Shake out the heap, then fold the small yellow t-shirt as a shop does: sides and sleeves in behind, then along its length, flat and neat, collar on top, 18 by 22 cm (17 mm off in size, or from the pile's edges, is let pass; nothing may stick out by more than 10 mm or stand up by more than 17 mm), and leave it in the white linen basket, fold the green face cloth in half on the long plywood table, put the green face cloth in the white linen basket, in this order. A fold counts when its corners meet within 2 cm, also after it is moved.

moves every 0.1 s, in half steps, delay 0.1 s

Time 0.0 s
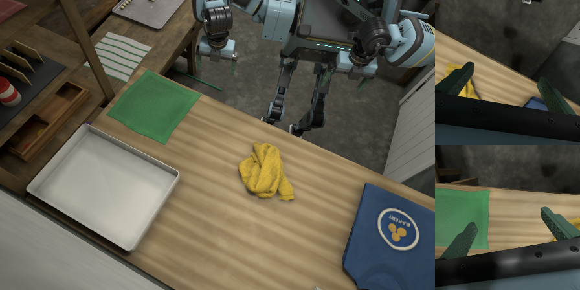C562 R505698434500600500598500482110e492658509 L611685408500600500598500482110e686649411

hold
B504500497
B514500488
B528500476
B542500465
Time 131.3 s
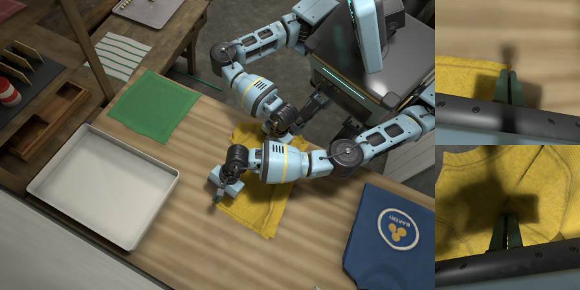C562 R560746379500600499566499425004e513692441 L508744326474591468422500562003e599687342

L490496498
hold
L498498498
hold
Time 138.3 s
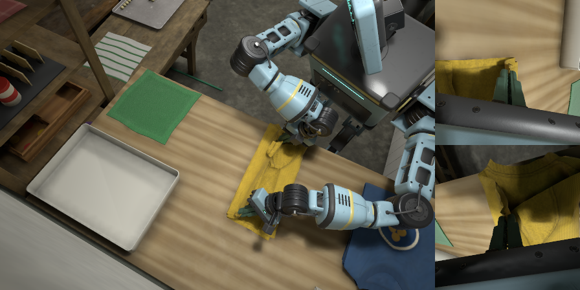C562 R570734381462590521580543458004e530662416 L529737313437578503439449560003e639691304

R518540489505500514500 L512530493513504513500
R514538493507500512500 L510526496513502513500
R508522496504500508500 L506516498
hold
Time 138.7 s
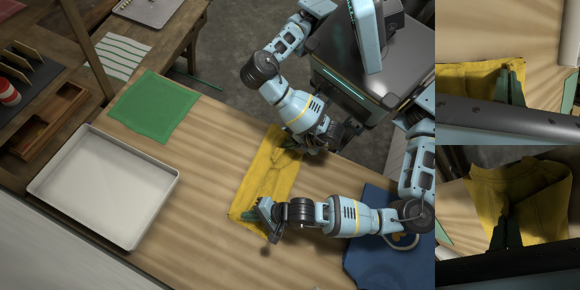C562 R573742379454585525575552460004e539668408 L532743312431571511445438556003e646698303

L498498500500500500500
hold
R500502500
R500502500500500500510 L500500500500500500510
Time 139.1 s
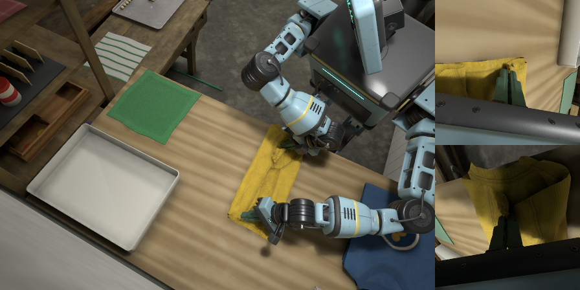C562 R573742379454585525575553460004e540668407 L532743312431571511446438556003e646699303

R500500502500500500505 L500500500500500500506
R500500500
hold
R500500500500500500508 L500502498500500500508
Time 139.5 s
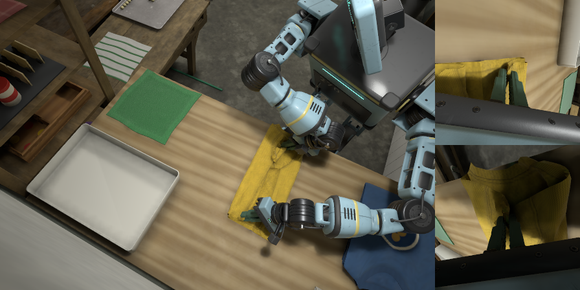C562 R573742379454585525575553460008e540668407 L532743312430571511446438556007e646699303

hold
L500500500
hold
L502504500
R502494498 L506500500
